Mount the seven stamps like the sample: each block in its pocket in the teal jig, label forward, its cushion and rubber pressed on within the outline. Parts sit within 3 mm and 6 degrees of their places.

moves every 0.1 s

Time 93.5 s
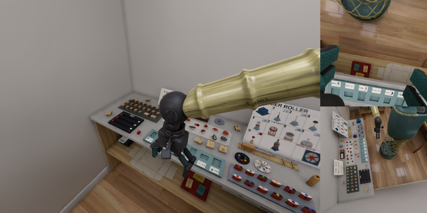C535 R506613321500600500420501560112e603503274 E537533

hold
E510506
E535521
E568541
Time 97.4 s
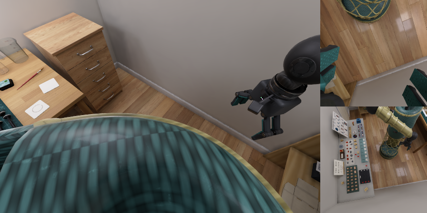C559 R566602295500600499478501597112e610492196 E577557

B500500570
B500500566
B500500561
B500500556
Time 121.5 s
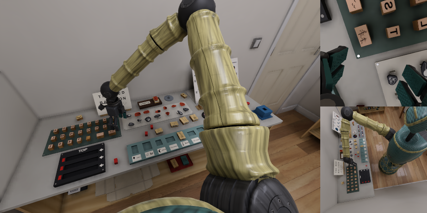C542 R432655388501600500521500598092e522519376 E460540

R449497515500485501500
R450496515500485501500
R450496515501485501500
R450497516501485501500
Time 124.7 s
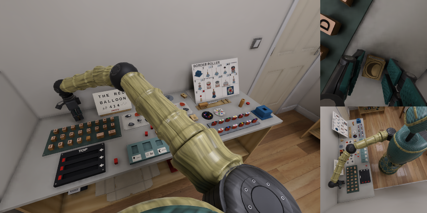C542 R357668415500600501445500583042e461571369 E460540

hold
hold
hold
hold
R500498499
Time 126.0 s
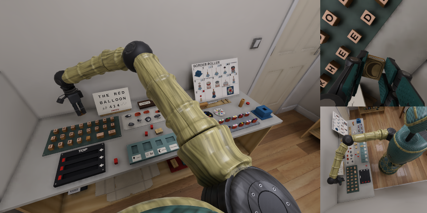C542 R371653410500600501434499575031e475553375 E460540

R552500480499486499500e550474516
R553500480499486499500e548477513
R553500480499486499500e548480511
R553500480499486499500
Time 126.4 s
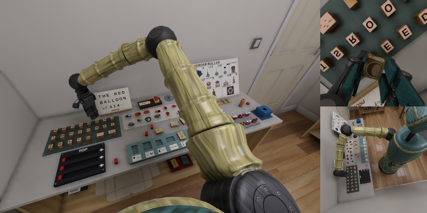C542 R394653401500600501420499560031e497542381 E460540

R552500480500485499500
R553500480500485499500
R553500480499486499500
R553500480499486499500
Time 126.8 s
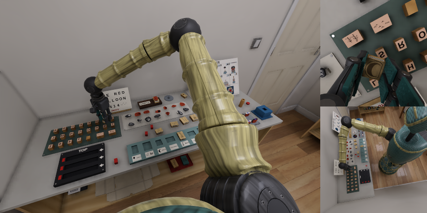C542 R416652393500600501409499541031e519537384 E460540

R552501481500486499500
R553501480500485499500
R552500480499485499500
R553501480499486499500
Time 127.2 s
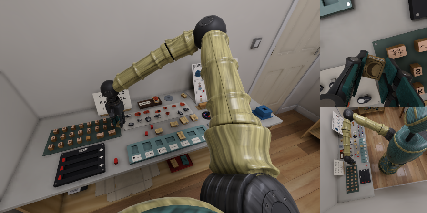C542 R439653384500600501402499520031e541535384 E460540

R552508481500486499500
R550514481500486499500
R550514481500486499500
R551512481500486499500
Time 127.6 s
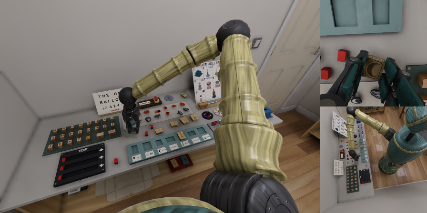C542 R461658375500600501400500499031e562538382 E460540

R552507481500486499500
R552503481500487499500
R552502481500486499500
R550502481500486499500
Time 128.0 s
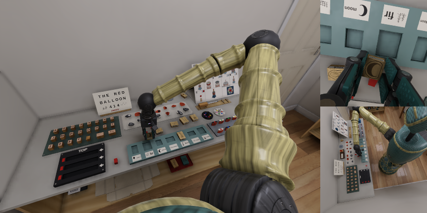C542 R484659367499600501402499478031e587544376 E460540

R542503484500489498500
R530503489500492498500
R514502494
R504500498
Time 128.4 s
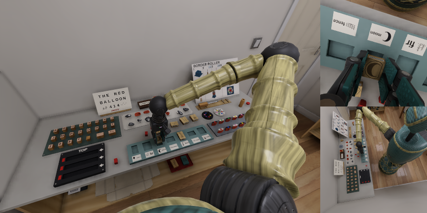C542 R494660363500600501405500469031e603552369 E460540

hold
hold
R500507499499499500500
R501514499
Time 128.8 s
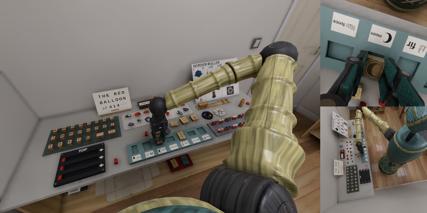C542 R494662362501600500405501468031e602552370 E460540

R500514500
R500510500
R500508499
R500508499
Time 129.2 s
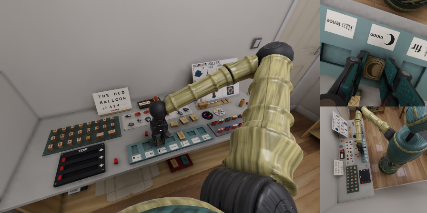C542 R495667362500600500405501468031e600553371 E460540

hold
R500503500499500500500
hold
hold
R500500500500500500500
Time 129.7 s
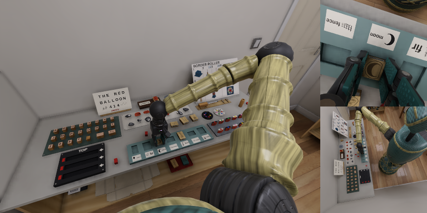C542 R495667363500600500405500468031e600553371 E460540

hold
hold
hold
R499500500500500500510
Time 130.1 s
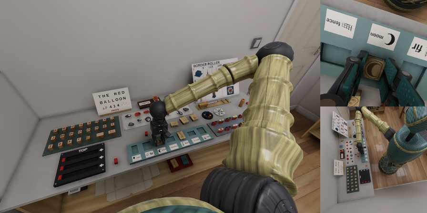C542 R495667363500600500405500468032e600553371 E460540

R499500500500500500509
hold
hold
R500499499
R500493499
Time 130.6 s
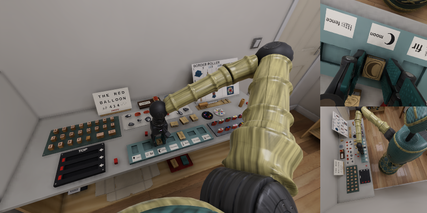C542 R494667363500600500405500468040e600553371 E460540

R500486499500500500540
R499477499500500500540
R499470500500500500540
R500462500500500500540
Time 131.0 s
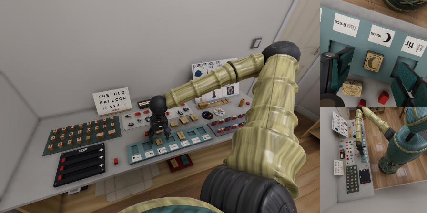C542 R494657363500600500405500468083e604552368 E460540

R500458499499500500530
R500463499
R499473500
R499485500
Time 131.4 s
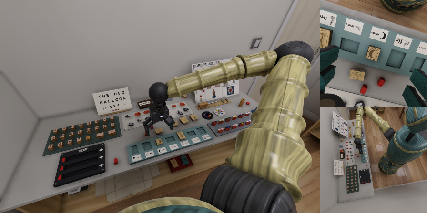C542 R494642363500600500405500468112e610550364 E460540

hold
R500499499
hold
hold
B500500492
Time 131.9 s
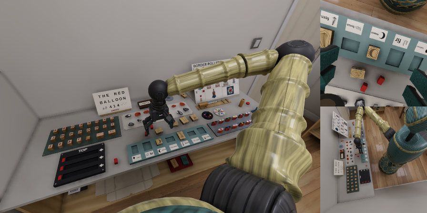C542 R494641362500600499405500468112e610550363 E460540

B500500476
R501500500 B500500459
B500500447
R502499499 B500500441
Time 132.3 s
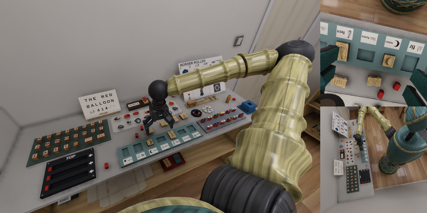C542 R494641363500600499405500468112e610550363 E460540

B500500443
B500500453
R498500500 B500500468
B500500485
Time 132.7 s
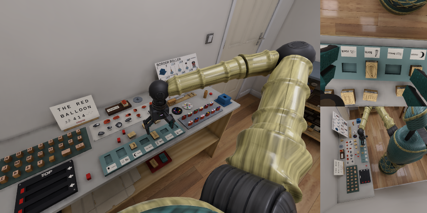C542 R495641363500600499405499468112e610551363 E460540

R497500500
hold
hold
hold
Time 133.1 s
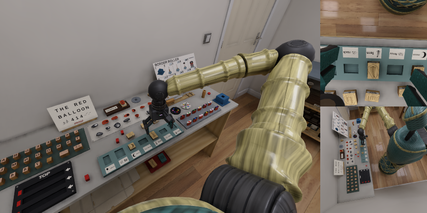C542 R494641363500600499405500468112e610550364 E460540

hold
hold
R492507511500499500460
R484514523500497500460
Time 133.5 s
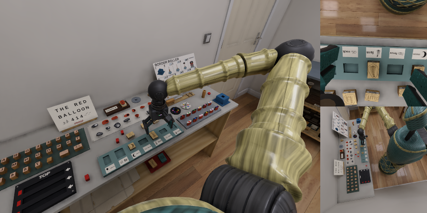C542 R493642365500600499405500468112e608548365 E460540

R478519532500496500460
R475521535500497500467
R475522536501497500500
R475522537501496500500
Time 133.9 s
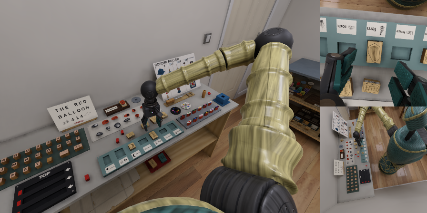C542 R483651379501600499407501463068e591541372 E460540

R475521537501496501500
R476521536501496501500
R481517529501497501500
R486512521501498501500
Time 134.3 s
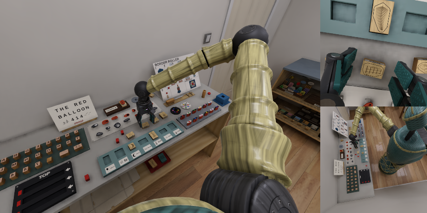C542 R474660394501600499409501458068e576541379 E460540

R493505510
R498501503
R499499500
R499499499500500500500
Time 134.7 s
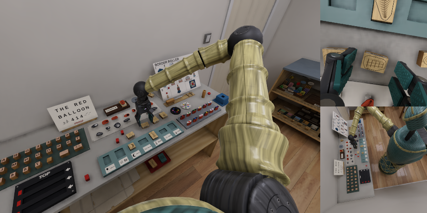C542 R472662397500600500410500457068e574542380 E460540

hold
R500501500500499500491
R499506500
R498512500500498500500
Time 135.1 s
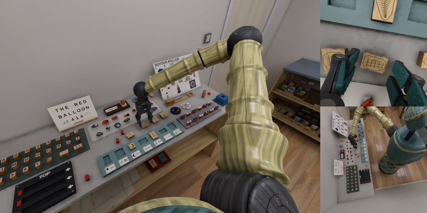C542 R472663397500600500410500456059e573542380 E460540

R498514500
R500512499
R500507499
R500504499
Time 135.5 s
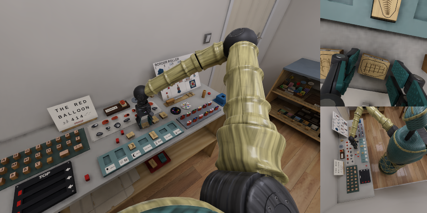C542 R472668397501600499411500455059e571544382 E460540

hold
R500501500
R500500500500500500480
R500500499
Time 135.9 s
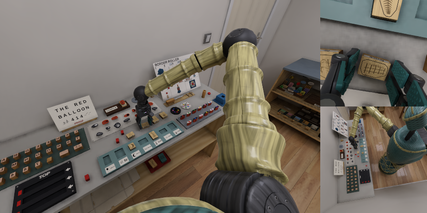C542 R472669397500600499411500455058e571544382 E460540

hold
hold
R500497500
R500485500
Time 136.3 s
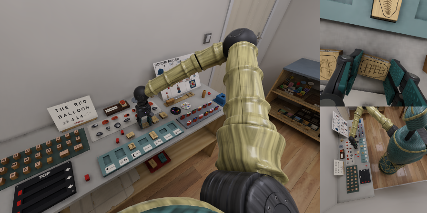C542 R472668397500600499411500455048e571544382 E460540

R499474497
R499476485500499500500
R499487472500497499500
R499494462500496499500
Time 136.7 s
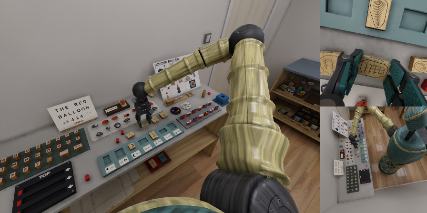C542 R472660391500600500412500453048e574540379 E460540

R500497457500496500500e502497498
R500500455500495500500e500500500
R500502456499495500500e495498501
R499503464499497500500
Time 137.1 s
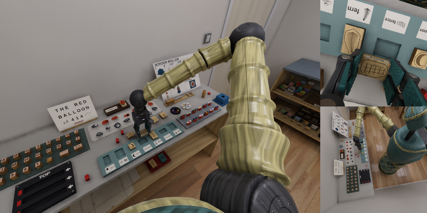C542 R471660372501600500415501447048e573539379 E460540

R499503475499498500500
R500502486
hold
hold
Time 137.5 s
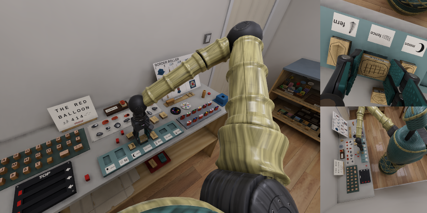C542 R471661365501600499416500446048e572538379 E460540

hold
R499507500
R499514500501499500500
R500514500
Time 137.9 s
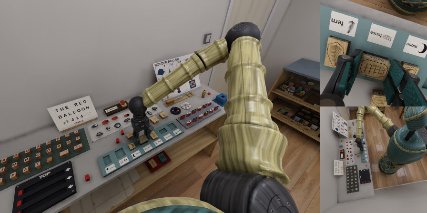C542 R471664365501600500416501445048e570539381 E460540

R500510500
R500507500
R500505500
R500503500
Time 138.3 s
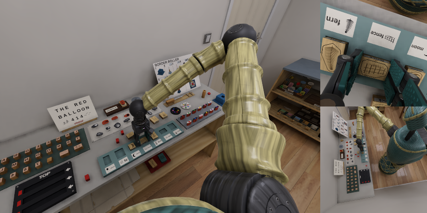C542 R471667365501600500417501445048e568541381 E460540

hold
hold
R500500500
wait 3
R500500499500500500510
R500500499500500500509
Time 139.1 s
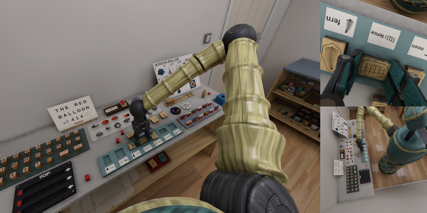C542 R472667365500600500417500445050e569541381 E460540

hold
R499499500
R499497500
R500490500
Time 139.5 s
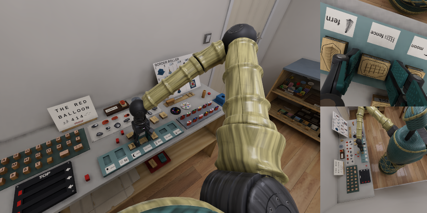C542 R471667365501600500417500445057e569541381 E460540

R502486505
R506488518500499500500
R511492532500497500504
R514496542500496500500
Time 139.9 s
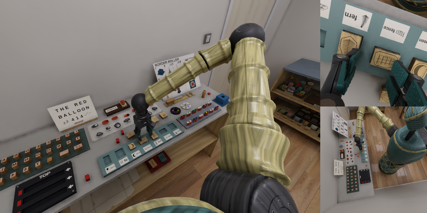C542 R474662373500600500418500443058e576540379 E460540

R516498546500496500500
R515499546500496499500
R515499547500496499500
R515500547501496500500
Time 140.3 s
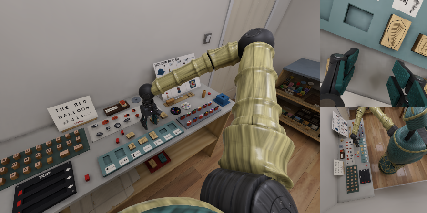C542 R481661393501600499422500438061e584544377 E460540

R515501543501497500500
R512500534501497500500
R507500522
R503499509
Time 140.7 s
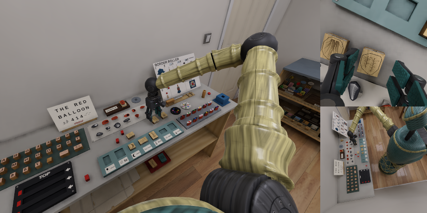C542 R486662408500600499424500435061e587547376 E460540

hold
hold
hold
R499512500500501499492
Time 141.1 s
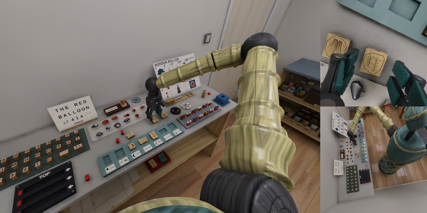C542 R487662409500600500424500435061e587547376 E460540

R499522500
R500519500500501500500
R500508501
hold
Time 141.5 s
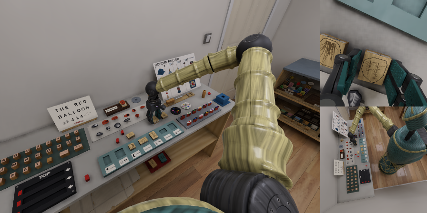C542 R487669409501600499423500436053e584548378 E460540

R499499499
R499499499500500500481
hold
hold
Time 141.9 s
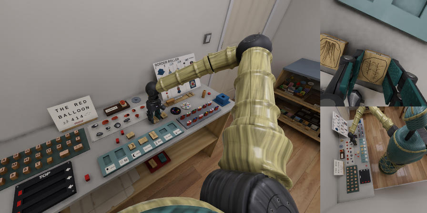C542 R487669409501600500423500436043e584548378 E460540

hold
R499498499
R499488499
R498478498
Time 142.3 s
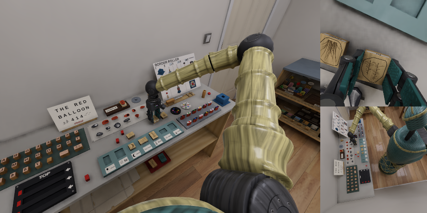C542 R486666409501600500423500436043e585548377 E460540

R492479487500501500500
R483487475
R476493466500502499500
R472495461
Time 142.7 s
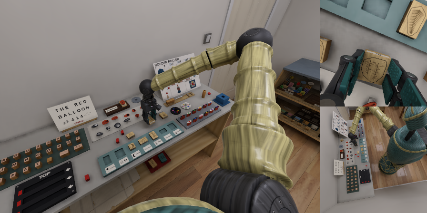C542 R479660398501600500422501438043e581543377 E460540

R472496459500502500500
R472497460500502501500
R472498459499502501500e473492506
R472499459499502500500e470493506
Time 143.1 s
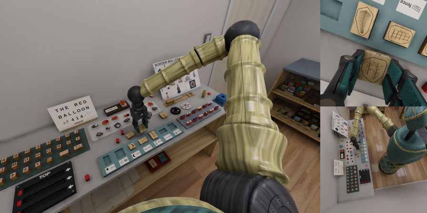C542 R466659380501600500420501440043e569538380 E460540

R472499459499502500500e465491505
R472500460500502500500
R472500460500502501500
R472501459499502501500
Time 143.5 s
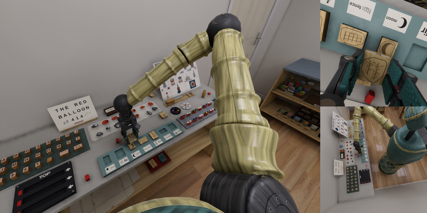C542 R454660363501600500418501443043e552533382 E460540

R472501460499502500500
R472502461500502500500
R477502468
R484501477499501501500
